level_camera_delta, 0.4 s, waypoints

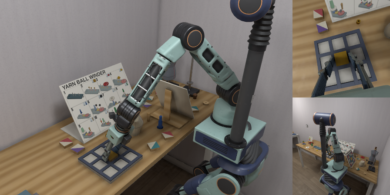R -132 787 933, -30 92 24, 62 0 78, 57. Base. Camera 832, 1 48 88, 100 -3 0

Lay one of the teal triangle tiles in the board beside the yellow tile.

R500470510499500499500 B500500500
